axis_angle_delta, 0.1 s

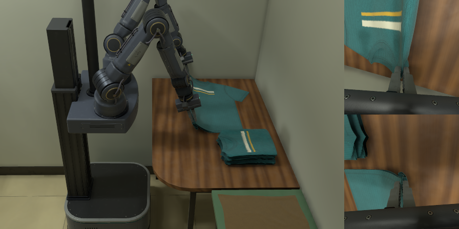R 446 -141 74, 32 0 -95, -95 0 -32, 5. L 444 306 74, 32 4 -95, -95 0 -32, 4. Base. Camera 253 -1679 1163, 5 82 -57, 100 -4 3

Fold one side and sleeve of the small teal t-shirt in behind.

right position: -1.4 0.0 -1.3; rotation: -0.10 -0.99 0.08 1.4; gripper: 0.6
left position: -1.2 0.0 -1.1; rotation: -0.12 -0.99 -0.08 1.9; gripper: 0.6
base: 0.0 0.0 0.0
